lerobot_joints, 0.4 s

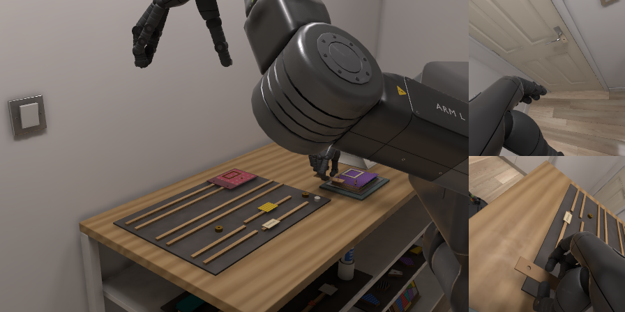R joints -41 53 51 82 101 -94 -88, 172 -576 70, -6 6 -100, 56 83 2, 8, tips 18 30 106, 19 60 108, 6 45 65, -10 41 58, -22 41 52. L joints 112 22 -61 88 74 -112 59, 466 82 531, 0 0 -100, -100 0 0, 96, tips 15 12 123, 21 -106 124, 4 -106 125, -13 -107 122, -28 -104 102. Torso joints 361. Base. Camera 331 787 646, 8 -93 -35, -100 -9 0
{"right_j1.pos": -40.6, "right_j2.pos": 53.1, "right_j3.pos": 50.7, "right_j4.pos": 82.1, "right_j5.pos": 100.7, "right_j6.pos": -94.2, "right_j7.pos": -88.0, "right_grip.pos": 8, "right_thumb_x.pos": 18.0, "right_thumb_y.pos": 29.7, "right_thumb_z.pos": 106.3, "right_index_x.pos": 18.8, "right_index_y.pos": 60.3, "right_index_z.pos": 108.5, "right_middle_x.pos": 6.4, "right_middle_y.pos": 44.6, "right_middle_z.pos": 64.9, "right_ring_x.pos": -10.3, "right_ring_y.pos": 41.5, "right_ring_z.pos": 57.5, "right_little_x.pos": -21.6, "right_little_y.pos": 41.1, "right_little_z.pos": 52.0, "left_j1.pos": 111.5, "left_j2.pos": 22.4, "left_j3.pos": -60.9, "left_j4.pos": 88.2, "left_j5.pos": 73.7, "left_j6.pos": -111.7, "left_j7.pos": 59.0, "left_grip.pos": 100, "left_thumb_x.pos": 15.1, "left_thumb_y.pos": 12.0, "left_thumb_z.pos": 123.1, "left_index_x.pos": 21.1, "left_index_y.pos": -105.7, "left_index_z.pos": 124.2, "left_middle_x.pos": 4.0, "left_middle_y.pos": -106.2, "left_middle_z.pos": 125.3, "left_ring_x.pos": -12.5, "left_ring_y.pos": -106.9, "left_ring_z.pos": 121.5, "left_little_x.pos": -28.1, "left_little_y.pos": -104.4, "left_little_z.pos": 102.2, "t1.pos": 360.8, "forward.pos": 0.0, "left.pos": 0.0, "turn_left.pos": 0.0}

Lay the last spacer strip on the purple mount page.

{"right_j1.pos": -40.5, "right_j2.pos": 56.2, "right_j3.pos": 51.6, "right_j4.pos": 63.3, "right_j5.pos": 100.0, "right_j6.pos": -99.9, "right_j7.pos": -102.9, "right_grip.pos": 0, "right_thumb_x.pos": 17.4, "right_thumb_y.pos": 31.3, "right_thumb_z.pos": 105.2, "right_index_x.pos": 19.2, "right_index_y.pos": 55.7, "right_index_z.pos": 106.6, "right_middle_x.pos": 6.4, "right_middle_y.pos": 44.7, "right_middle_z.pos": 64.9, "right_ring_x.pos": -10.5, "right_ring_y.pos": 41.7, "right_ring_z.pos": 57.4, "right_little_x.pos": -21.1, "right_little_y.pos": 40.7, "right_little_z.pos": 52.0, "left_j1.pos": 111.5, "left_j2.pos": 22.5, "left_j3.pos": -60.9, "left_j4.pos": 88.2, "left_j5.pos": 73.7, "left_j6.pos": -111.7, "left_j7.pos": 59.0, "left_grip.pos": 100, "left_thumb_x.pos": 15.1, "left_thumb_y.pos": 12.0, "left_thumb_z.pos": 123.1, "left_index_x.pos": 21.1, "left_index_y.pos": -105.7, "left_index_z.pos": 124.2, "left_middle_x.pos": 4.0, "left_middle_y.pos": -106.2, "left_middle_z.pos": 125.3, "left_ring_x.pos": -12.5, "left_ring_y.pos": -106.9, "left_ring_z.pos": 121.5, "left_little_x.pos": -28.1, "left_little_y.pos": -104.4, "left_little_z.pos": 102.2, "t1.pos": 360.8, "forward.pos": 0.1, "left.pos": 0.0, "turn_left.pos": 0.0}
